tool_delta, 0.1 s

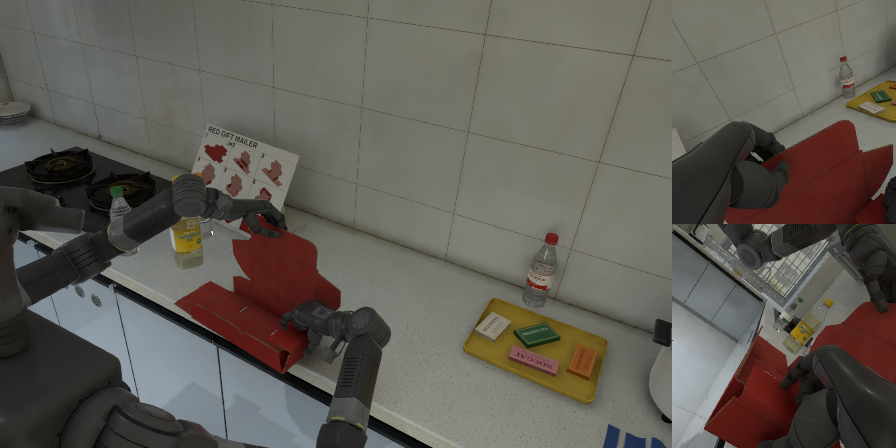R -65 832 899, -41 86 30, -70 -50 51, 44, tips 15 1 124, 15 76 125, 6 43 74, -10 40 66, -21 39 60. L -121 650 1021, 45 89 -3, -66 31 -68, 0, tips 19 -61 114, 21 -71 125, 5 -68 124, -13 -65 122, -28 -81 110. Base. Camera 1702, 2 51 86, 100 -4 0

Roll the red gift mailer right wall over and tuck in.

R500497503512500500492t500507501i501494500m500500499r500501499l500500499 L496501506498499499500t500482486i499519495m500516494r500497501l500500500
